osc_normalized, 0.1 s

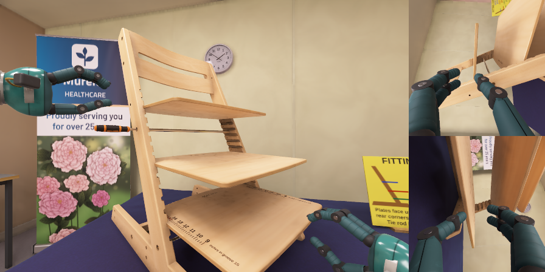R 550 -268 170, 91 42 2, -2 -1 100, 36, tips 0 -28 145, 12 26 146, -12 26 146. L 605 218 458, 65 -76 0, 1 1 -100, 24, tips 0 4 152, 12 -38 147, -12 -38 147. Base. Head -3 0. Camera 198 -5 374, 100 -5 0, -5 -100 0

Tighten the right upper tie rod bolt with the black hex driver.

[0.010, 0.011, 0.122, 0.000, 0.000, 0.000, 0.42, 0.000, 0.000, 0.000, 0.000, 0.000, 0.000, 0.000, 0.000, 0.000, 0.000, 0.000, 0.000, 0.000, 0.000, 0.000, 0.62, 0.000, 0.000, 0.000, 0.000, 0.000, 0.000, 0.000, 0.000, 0.000, 0.000, 0.000, 0.000, 0.000, 0.000]
